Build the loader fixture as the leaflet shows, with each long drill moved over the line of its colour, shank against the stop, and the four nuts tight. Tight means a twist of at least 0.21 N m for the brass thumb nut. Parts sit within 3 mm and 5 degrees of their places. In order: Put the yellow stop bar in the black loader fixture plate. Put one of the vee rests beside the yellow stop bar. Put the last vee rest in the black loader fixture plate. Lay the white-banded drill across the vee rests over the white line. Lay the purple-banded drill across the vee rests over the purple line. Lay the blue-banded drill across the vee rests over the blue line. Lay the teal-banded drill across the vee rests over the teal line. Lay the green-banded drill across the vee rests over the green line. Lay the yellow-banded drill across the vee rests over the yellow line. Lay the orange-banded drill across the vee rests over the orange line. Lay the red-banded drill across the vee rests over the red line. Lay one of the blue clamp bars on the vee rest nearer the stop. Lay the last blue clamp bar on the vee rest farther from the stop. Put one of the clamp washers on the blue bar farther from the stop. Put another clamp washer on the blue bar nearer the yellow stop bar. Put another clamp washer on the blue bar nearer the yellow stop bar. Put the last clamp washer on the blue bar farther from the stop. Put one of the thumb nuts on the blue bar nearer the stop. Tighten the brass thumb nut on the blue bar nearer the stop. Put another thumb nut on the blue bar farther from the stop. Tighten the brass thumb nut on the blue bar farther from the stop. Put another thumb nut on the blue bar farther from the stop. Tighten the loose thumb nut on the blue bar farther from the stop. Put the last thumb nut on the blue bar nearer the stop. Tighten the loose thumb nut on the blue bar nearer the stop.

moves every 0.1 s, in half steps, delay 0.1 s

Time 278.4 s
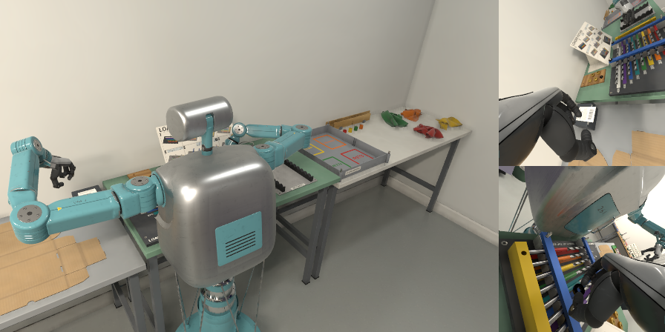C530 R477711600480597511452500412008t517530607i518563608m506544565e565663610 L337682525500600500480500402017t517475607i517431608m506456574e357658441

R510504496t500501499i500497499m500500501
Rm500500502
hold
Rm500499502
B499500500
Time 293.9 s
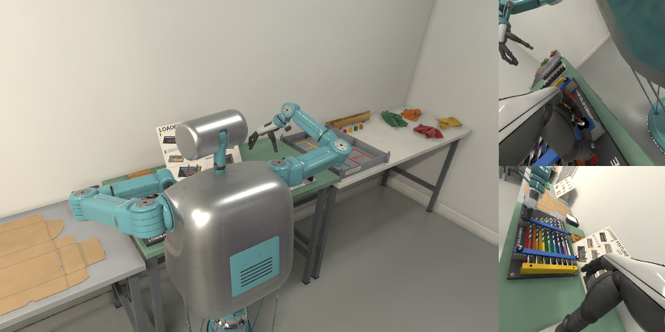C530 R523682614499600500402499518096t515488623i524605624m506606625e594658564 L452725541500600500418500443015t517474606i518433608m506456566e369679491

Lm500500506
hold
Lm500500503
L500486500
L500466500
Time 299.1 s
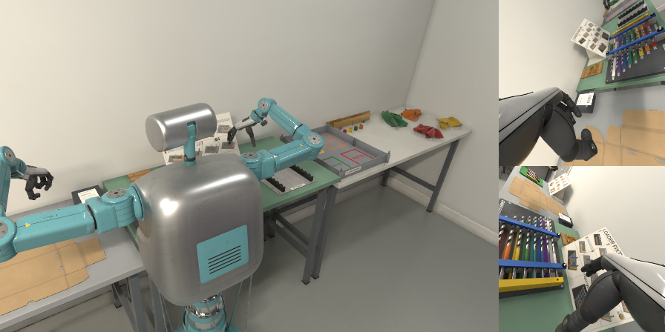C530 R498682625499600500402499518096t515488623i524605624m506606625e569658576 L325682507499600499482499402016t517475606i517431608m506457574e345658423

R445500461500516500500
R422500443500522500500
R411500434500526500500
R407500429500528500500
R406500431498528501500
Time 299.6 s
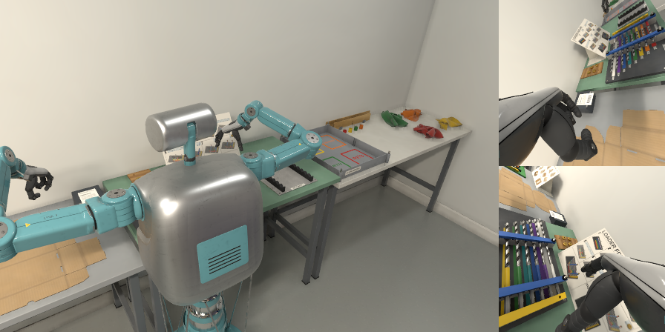C530 R482682613500600501406500535096t515488623i524605624m506606625e567658578 L325682506499600499482499402016t517475606i517431608m506457574e345658423

R406500434498528501500
R404500435498530501500t500502501i500499500m500499500e414496577
R398498443498532501500e390490584
R394498454500534500500t500505502i500497501m500497500
R390500468500536500500t500506502i500501500m500499501
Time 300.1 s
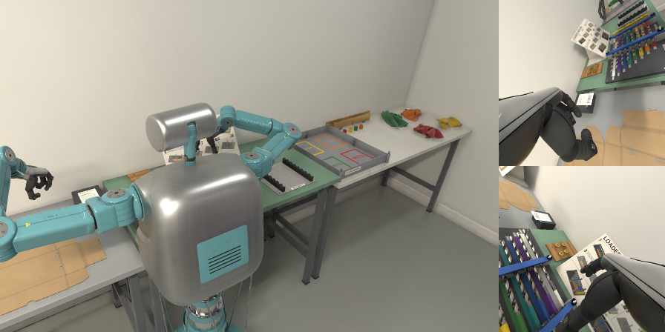C530 R456682597500600500419500558096t515489623i524601626m506605625e548657596 L325682506499600499482499402016t517475606i517431608m506457574e345657423

R386500482498538501500t500509502i500501500m500498501
R385500502500538503500t500503500i500498499m500496500
R387500519501538502500t500505500i500494500m500493500
R391502536500538500500t500506499i500492499m500490499
R396500548500538500500t500505500m500489500e393482489
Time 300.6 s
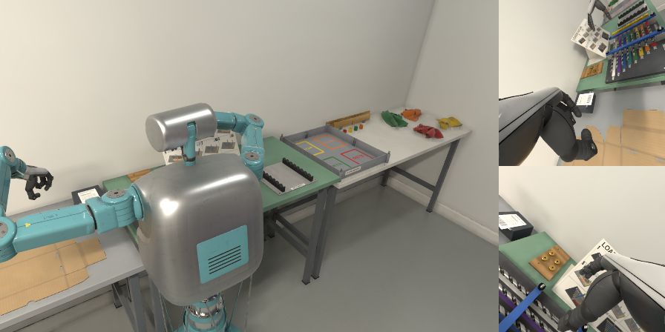C530 R427682596500600500443500582085t516498625i523596627m506599626e508653608 L325682507499600499482499402016t517475606i517431608m506457574e345658423

R399500558501536502500t500508500i500493499m500489500
R405500564501536502500t500510500i500489500m500488500
R406502568501536502500t500510499i500487500m500488499
R407506570501534502500t500509500i500488500m500488500
R410522564501532502500t500509500i500489500m500490500
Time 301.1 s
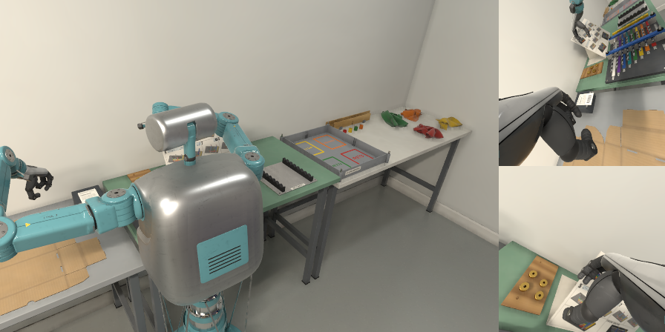C530 R401682612501600500473501596055t516511624i523581625m506581625e481650603 L325682507499600499482499402016t517475606i517431608m506457574e345657423

R419542559501530502500t500510500i500495500m500495500
R444574543501520502500i500495500m500495500e441530466
R471600525503510503500t500501500e474546488
R491616513t500503499i500495499m500495499e497558503
R500616506500502503500t499500500i501500500m500499500e504560505
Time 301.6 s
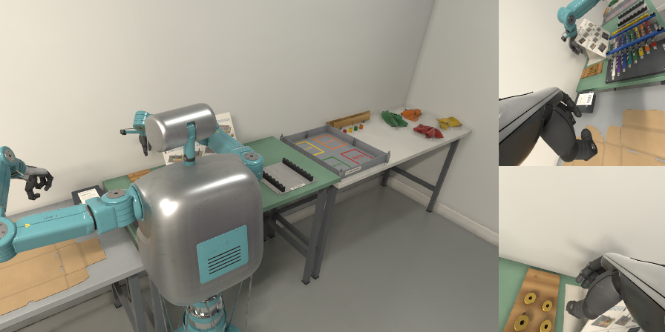C530 R386699622501600500491500600036t516520625i523572625m506571625e462655593 L325682507499600499482499402016t517475606i517431608m506457574e345658423

R501606502t500505500i500498500m500498500
R500592500500500500500t500501500i500501500m500502500
R500570500m500501500
R500550500i500501500
R501526502
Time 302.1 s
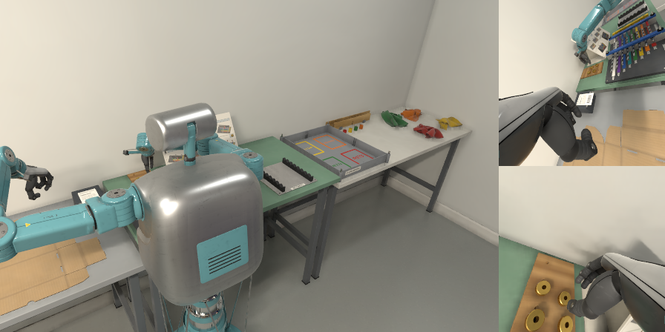C530 R386722622500600500492500600033t515523624i524571625m506571625e462669593 L325682507499600499482499402016t517475606i517431608m506457574e345658423

hold
hold
R500500500
hold
R500508500
R500520500
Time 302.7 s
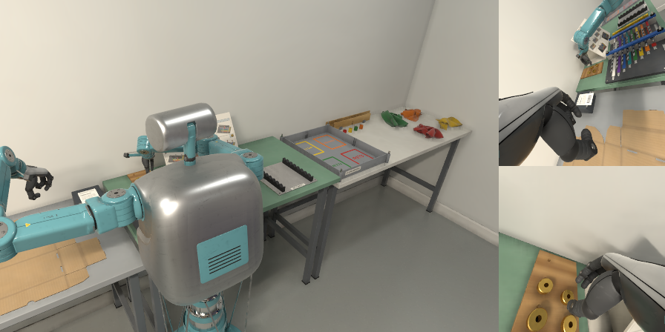C530 R386725623500600500492500600033t515523624i524571625m506571625e462671592 L325682507499600499482499402016t517475606i517431608m506457574e345658423

R500530500
R500536500
R502534499
R502524499
R499514498
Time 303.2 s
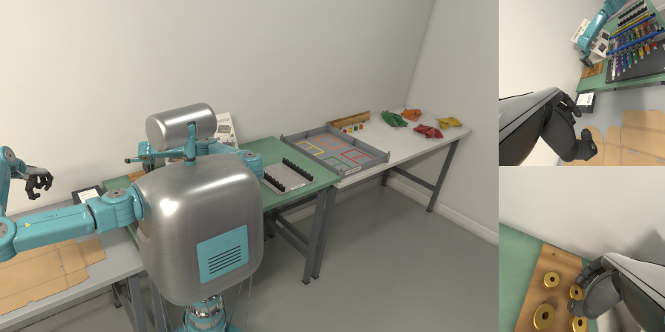C530 R386732623500600500492500600033t515523624i524571625m506571625e462675591 L325682507499600499482499402016t517475606i517431608m506457574e345658423

hold
R500502500
hold
Rt500504500i500496500m500495500
hold
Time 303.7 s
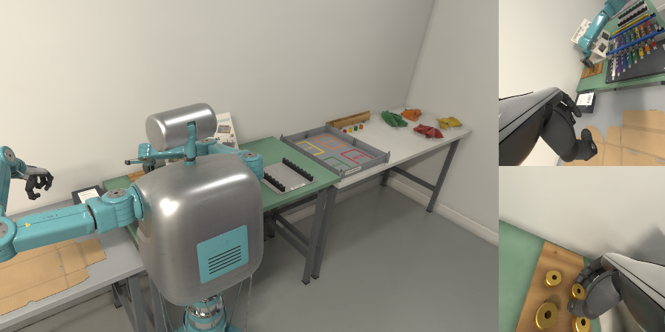C530 R386734622500600500492500600033t515523624i524571625m506571625e461676591 L325682507499600499482499402016t517475606i517431608m506457574e345658423

Rt500504500i500496500
Rt500503500i500496500m500495500
Rt500503500i500496500
Rt500499500i500496500m500495500
Rt500502500i500499500m500500499
Rt500507498i500499499m500499498
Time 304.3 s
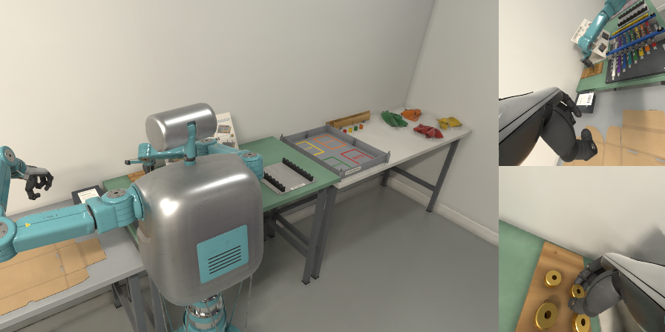C530 R386734623500600500492500600024t515526624i524565625m506564626e461676591 L325682507499600499482499402016t517475606i517431608m506457574e345658423

Rt501511498i499498499m500498499
Rt501509498m500497499
Ri499495499m500496499
R500496500m500495498
R500478500m500495499
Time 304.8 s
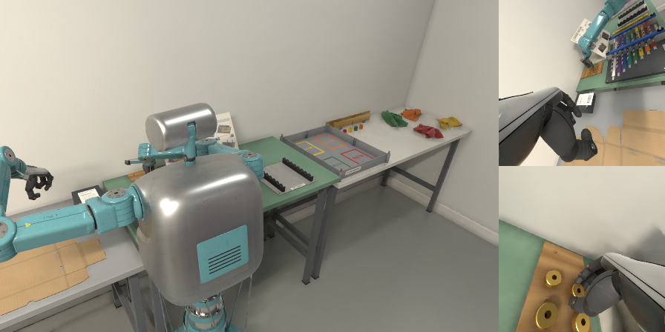C530 R386734622500600500492500600022t516528624i524566625m506565625e461676591 L325682507499600499482499402016t517475606i517431608m506457574e345658423

R500454500t500508498e505470509
R500426500e505456512
R500404500e504448510
R500394500e504444507
R503392497
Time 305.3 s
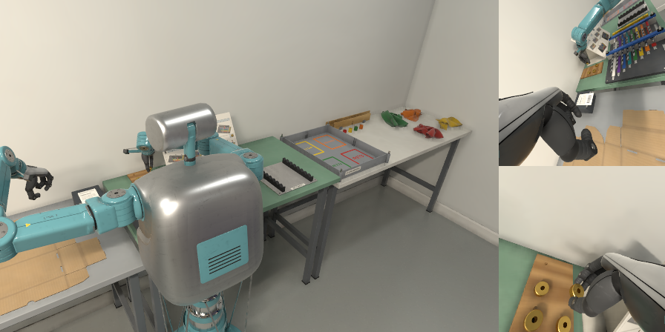C530 R386717622500600500492500600021t516528624i524565625m506564625e462668593 L325682507499600499482499402016t517475606i517431608m506457574e345658423

R516398488500498500500
R533410474500496500500
R557438459500494500500
R575466443499492498500e565484536
R585488437499490498500e573490535
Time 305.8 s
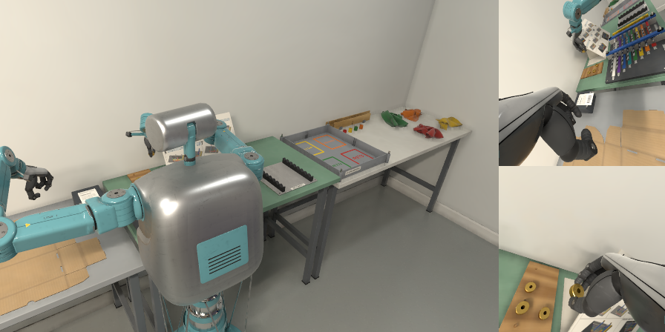C530 R395695616499600500488499599021t516528624i524565625m506564625e469657598 L325682507500600499482499402016t517475606i517431608m506457574e345658423

R587496435499490498500e573478529
R591502440499490498500e579458524
R596502452499490498500e584444517
R601502479499490498500e595462515
R601502510497490497500e608488515
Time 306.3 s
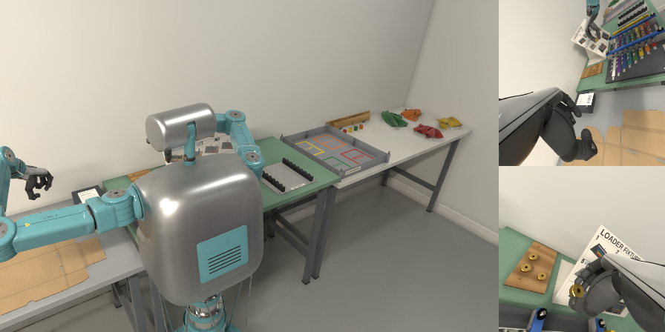C530 R418694602499600501479498598021t516528624i524566625m506564625e489648605 L325682506500600499482499402016t517475606i517431608m506457574e345658423

R592504545496492498500
R579504570497492500500
R572510580499492498500
R571520576499492498500
R568542560500494500500
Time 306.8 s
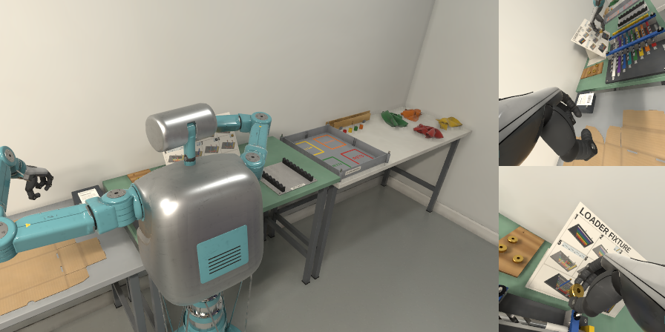C530 R440695616500600500471500596021t515528624i524566625m506564625e517650607 L325682507500600499482499402016t517475606i517431608m506457574e345658423

R564558543500494500500
R552564521502494499500
R539560509
R527546501500498500500
R517530501
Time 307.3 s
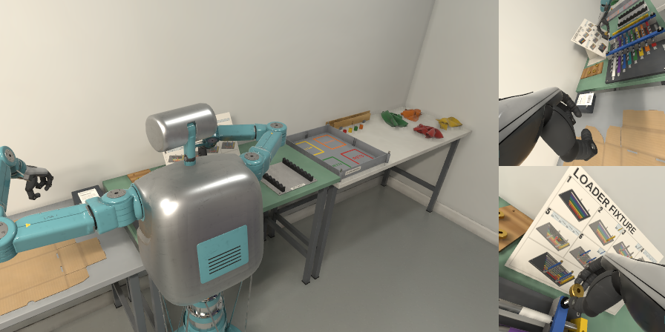C530 R454710624500600500467500594021t515528624i524566625m506564625e535659603 L325682507500600499482499402016t517475606i517431608m506457574e345658423

R510516499
hold
hold
hold
R497506500
R497512500
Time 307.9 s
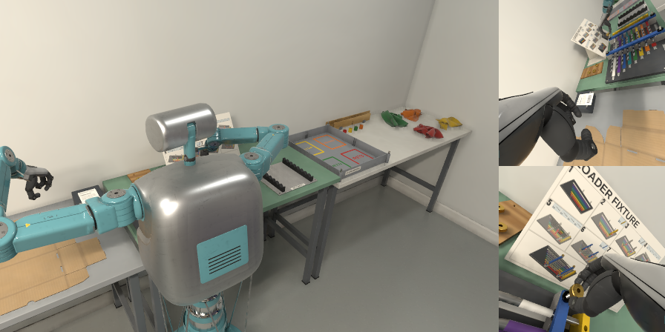C530 R456713623500600500466500594021t515528624i524566625m506564625e538660602 L325682507499600499482499402016t517475606i517431608m506457574e345658423

R499516498
R500512500
R500512500
R500514500500498500500
hold
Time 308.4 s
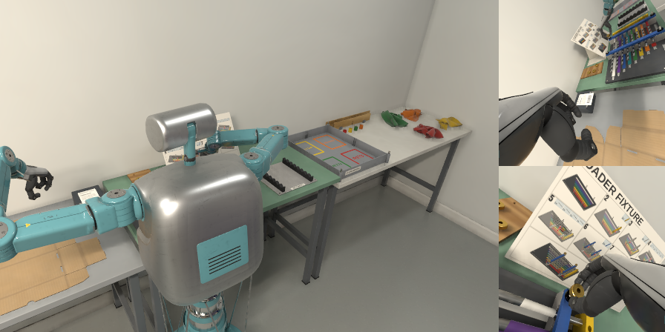C530 R456716624500600500466500594021t515528624i524566625m506564625e538662602 L325682507499600499482499402016t517475606i517431608m506457574e345658423

R499504498
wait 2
Rt501504499i500498499m500498499
Rt501500500i500500501m500499500
Rt500499500i500501500m500501500
Rt500498500i500502500m500502500
Rt500498500i500502500m500503500
Rt500497500i500503500m500503500
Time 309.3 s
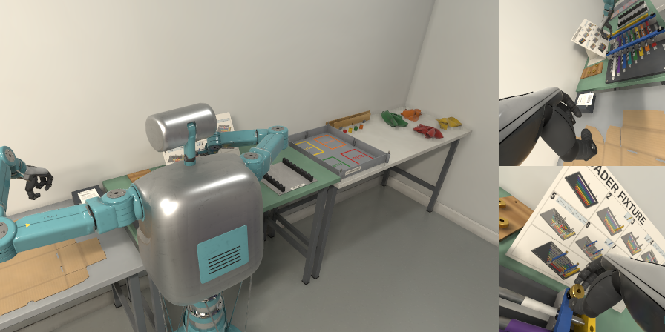C530 R455717623500600500466500594025t515526624i524567625m506566626e538662602 L325682507499600499482499402016t517475606i517431608m506457574e345658423

Rt500498500i500502500
Rt500499500
Rm500502500
hold
R493500501m500501500
R480502501t501500500
R477502488
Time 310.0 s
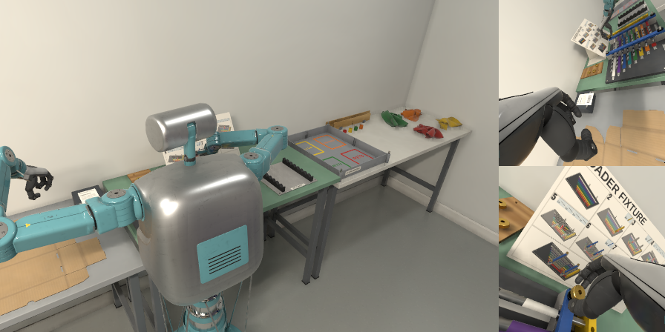C530 R454717623500600500466500594030t514524624i524569625m506570626e537662602 L325682506499600499482499402016t517475606i517431608m506457574e345658423

R487502466500498500500
R518500469500496500500
R561500500500494500500
R565502536m499493498
R531504558499498498500m499488497e524492488
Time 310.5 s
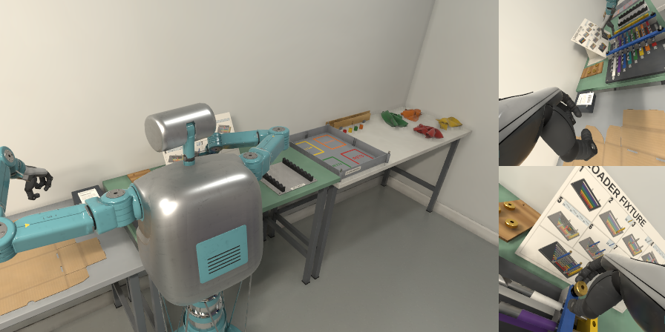C530 R457717621499600501462499593037t515524624i526576626m507576627e539663601 L325682507500600499482499402016t517475606i517431608m506457574e345658423

R475504545499496498500i498492499
R429500506500494500500m500499500
R436500463i500499500m500501500
R475498437500496503500t509507500
R530502455500496500500t506508500m500501500
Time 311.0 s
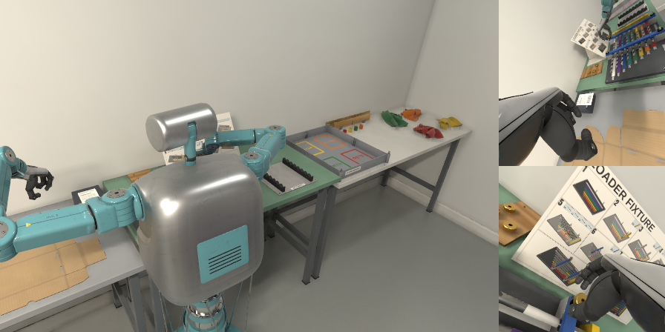C530 R450718623500600500459500591033t513521624i524569625m506568625e535662603 L325682507499600499482499402016t517475606i517431608m506457574e345658423

R572500498500494500500t501502500
R568502539
R528506560499498498500m498489498
R474504544500496500500i498492499e471494515
R429500501500496500500m500499500
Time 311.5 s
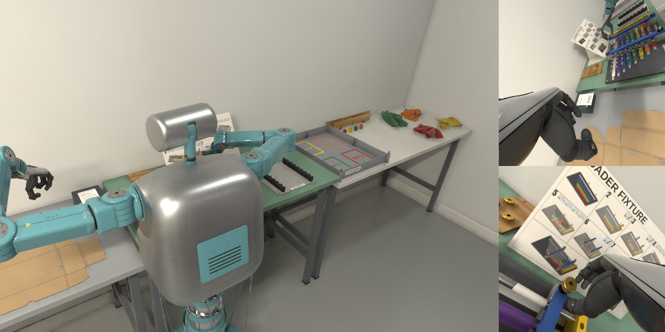C530 R460718627500600500455500589030t515525624i524570626m506569625e545663598 L326682506499600499482499402016t517475606i517431608m506457574e345658423

R438500459500496500500
R478498435501494502500t509506500i500501500
R531500457t507508500i500501500m500501500
R572500504500496500500t502502500
R565504544499496498500
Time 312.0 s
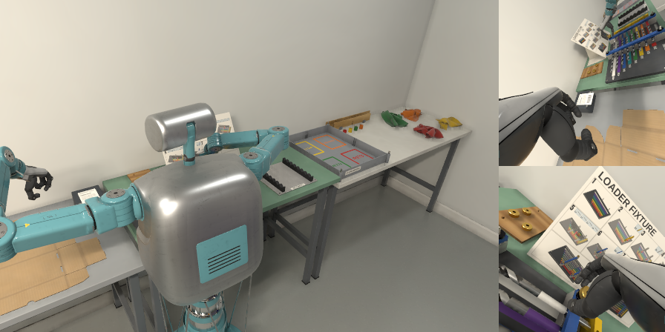C530 R454717619499600501451499587033t516525624i524569626m508577627e539662601 L325682506500600499482499402016t517475606i517431608m506457574e345658423

R524506564499496498500t499499500m498488498
R471504543499496498500i498492499m500495499
R429500495500496500500m500499500e438494532
R441500453500496500500i500499500
R482498433500494503500t510506500m500501500
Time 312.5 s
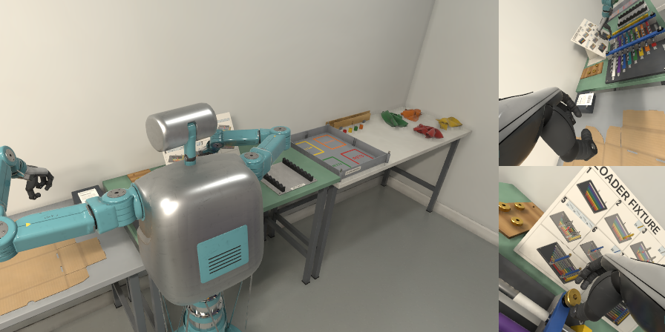C530 R453718626500600500447500585037t505516624i524569625m506568625e540662601 L326682507499600499481499402016t517475606i517431608m506457574e345658423

R534500460t508508500
R573500508500496500500t502502500
R562502547
R518504564499498498500t499499500m498488498
R469504540499496498500i497492499m500495499
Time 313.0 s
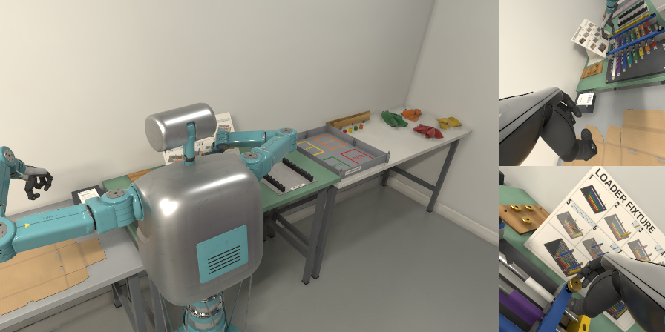C530 R460718625500600500444500583033t516525624i525574626m506571626e547662597 L325682506500600499482499402016t517475606i517431608m506457574e345658423

R430500492500494500500m500499500e438496532
R444500451m500501500
R486498432501496502500t509507500i501500500
R538500462502496499500t506508499
R570500514500496500500t501502500
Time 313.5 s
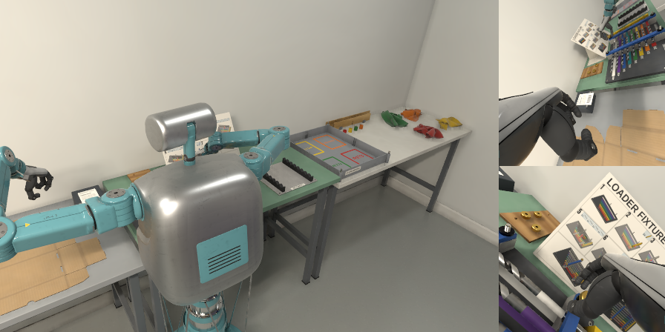C530 R452718619500600500440500580031t515523625i524569626m506569625e539662601 L325682506500600499482499402016t517475606i517431608m506457574e345657423

R559502552500496500500
R515506566499496498500m498488497
R467504539499496498500i497492499m500495499
R430500486500496500500i499498499m500499500e437496534
R449500447500496500500
